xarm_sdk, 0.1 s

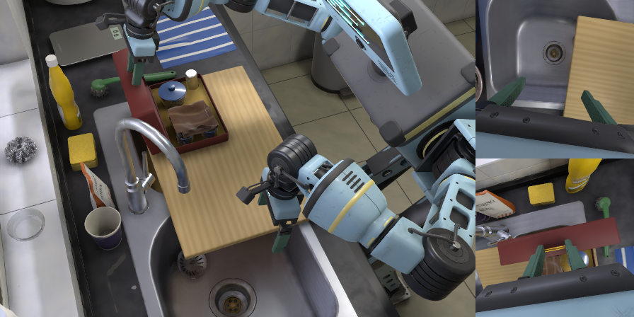R 696 -239 207, 26 1 -97, 2 -100 0, 40. L 521 224 131, 17 -2 -99, -11 -99 0, 110. Base. Camera 784 821 1141, -20 -60 -77, -95 33 -1
right.set_servo_cartesian([696.2, -239.1, 207.5, -179.9, -14.9, 1.0])
right.set_gripper_position(307)
left.set_servo_cartesian([520.6, 224.0, 130.6, -179.9, -9.6, -6.3])
left.set_gripper_position(849)
base.move(0.0, 0.0, 0.0)

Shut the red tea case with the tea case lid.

right.set_servo_cartesian([694.3, -238.0, 205.5, -179.9, -14.4, 1.0])
right.set_gripper_position(246)
left.set_servo_cartesian([521.0, 224.1, 130.4, -179.9, -9.6, -6.3])
base.move(-0.1, 0.0, 0.0)
